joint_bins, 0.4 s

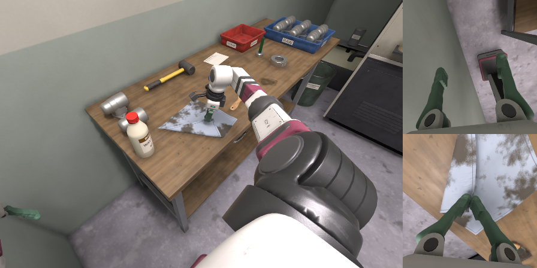R joints 31 52 38 -125 82 -69, 475 -486 56, 13 11 -98, 61 -79 -1, 1. L joints 50 5 53 9 -101 11, 563 212 67, 0 0 -100, 0 -100 0, 100. Torso joints 862. Camera 104 -56 626, 44 -46 -77, -72 -69 0

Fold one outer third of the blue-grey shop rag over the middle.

111 141 130 147 125 116 0 128 128 128 128 128 128 255 128
